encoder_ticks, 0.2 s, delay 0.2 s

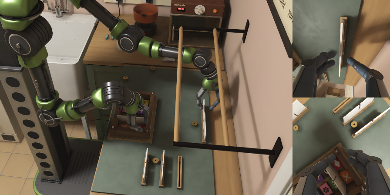R joints 10 -5 134 35 -94 119, 472 -231 123, 29 -8 -95, -52 -85 -9, 28, tips 0 -23 146, 12 22 146, -12 22 147. L joints -18 50 46 7 -57 -158, 754 -58 88, -11 -34 -93, 99 -4 -10, 28, tips 0 23 145, 12 -22 147, -12 -22 147. Torso joints 660. Base. Camera 575 -1070 1091, -7 72 -69, 99 11 1
2164,1986,3577,2450,983,3407,28,0,-23,146,12,22,146,-12,22,147,1847,2615,2570,2130,1396,249,28,0,23,145,12,-22,147,-12,-22,147,660,0,0,2048

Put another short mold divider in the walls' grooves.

2240,2143,3417,2339,998,3692,29,0,-23,146,12,22,146,-12,23,146,1847,2614,2572,2130,1395,250,28,0,23,145,12,-22,147,-12,-22,146,660,0,0,2048
